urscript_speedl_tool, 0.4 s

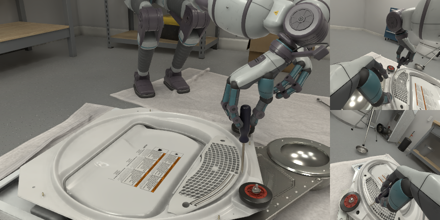R 200 327 673, 1 100 -1, -100 1 4, 14, tips 21 40 153, 35 76 154, 9 73 154. L 332 316 873, -69 70 -17, -24 0 97, 46, tips 21 -25 153, 34 -91 155, 9 -92 154. Camera 600, 0 41 91, 100 0 0

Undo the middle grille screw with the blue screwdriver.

speedl(in_tool([-0.023, 0.019, -0.001, 0.00, 0.00, 0.00]), a=5) # right
rq_move(254) # right
set_thumb([0.000, 0.000, 0.000]) # right
set_index([0.000, 0.000, 0.000]) # right
set_middle([0.000, 0.000, 0.000]) # right
speedl(in_tool([0.000, 0.000, 0.000, 0.00, 0.00, 0.00]), a=5) # left
rq_move(154) # left
set_thumb([0.000, 0.000, 0.000]) # left
set_index([0.000, 0.000, 0.000]) # left
set_middle([0.000, 0.000, 0.000]) # left
